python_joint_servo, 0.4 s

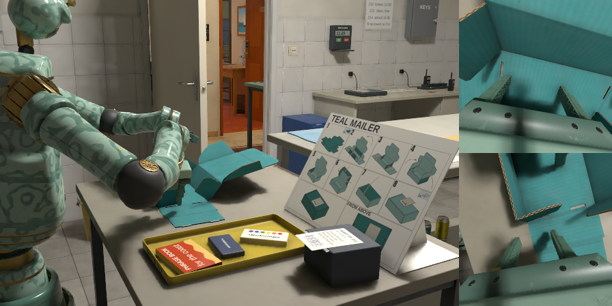R joints 56 54 -59 126 101 -93 8, 401 -158 36, 3 37 -93, 99 -11 -1, 60. L joints 71 15 -71 93 96 -121 107, 500 30 16, 11 -1 -99, -7 -100 0, 95. Torso joints 256. Base. Camera 12 -1315 478, 44 87 -25, 89 -45 0
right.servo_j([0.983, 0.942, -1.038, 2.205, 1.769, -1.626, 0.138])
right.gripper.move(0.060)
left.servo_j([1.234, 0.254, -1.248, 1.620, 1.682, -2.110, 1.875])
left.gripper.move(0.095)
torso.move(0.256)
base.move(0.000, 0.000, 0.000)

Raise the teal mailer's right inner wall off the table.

right.servo_j([1.069, 1.022, -1.063, 2.162, 1.798, -1.684, 0.565])
right.gripper.move(0.000)
left.servo_j([1.225, 0.250, -1.254, 1.609, 1.668, -2.105, 1.870])
left.gripper.move(0.096)
